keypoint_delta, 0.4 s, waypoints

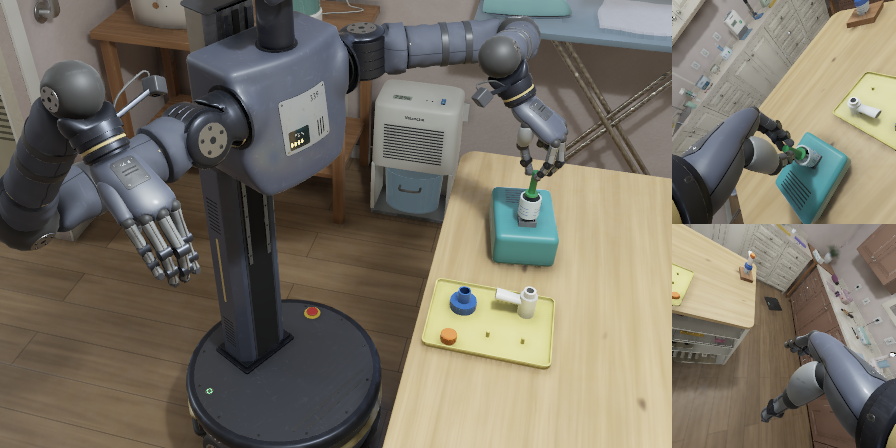R -230 617 725, 0 100 0, 73 0 -68, 96, tips 15 -12 123, 21 106 124, 4 106 125, -13 107 122, -28 104 102. L 361 771 1118, 1 100 2, -82 0 57, 5, tips 15 -36 124, 23 -54 125, 6 -56 126, -10 -43 56, -22 -42 51. Base. Camera 966, 0 62 78, 100 1 0

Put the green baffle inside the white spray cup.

R500500500 L498512499506500498499499503t500493498i499503499m501506497r500500500l500500500 B500500500
